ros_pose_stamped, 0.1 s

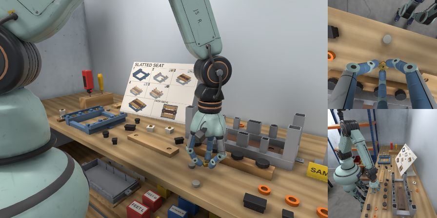R 338 -249 44, 0 0 -100, 27 96 0, 20, tips 0 -18 146, 16 8 145, -16 9 146. Base. Camera -114 -463 354, 74 60 -30, 62 -78 -2
pose: {position: {x: 0.3383, y: -0.2494, z: 0.0439}, orientation: {x: -0.135, y: -0.991, z: -0.002, w: 0.000}}
gripper: {position: 0.0195}
thumb: {thumb_x: 0.0000, thumb_y: -0.0177, thumb_z: 0.1457}
index: {index_x: 0.0155, index_y: 0.0082, index_z: 0.1455}
middle: {middle_x: -0.0155, middle_y: 0.0091, middle_z: 0.1461}
base: {forward: 0.0000, left: 0.0000, turn_left: 0.000}

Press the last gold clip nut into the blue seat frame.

pose: {position: {x: 0.3368, y: -0.1946, z: 0.0543}, orientation: {x: -0.178, y: -0.984, z: -0.002, w: 0.000}}
gripper: {position: 0.0044}
thumb: {thumb_x: 0.0000, thumb_y: -0.0107, thumb_z: 0.1425}
index: {index_x: 0.0068, index_y: 0.0043, index_z: 0.1417}
middle: {middle_x: -0.0050, middle_y: 0.0026, middle_z: 0.1404}
base: {forward: 0.0000, left: 0.0001, turn_left: 0.000}
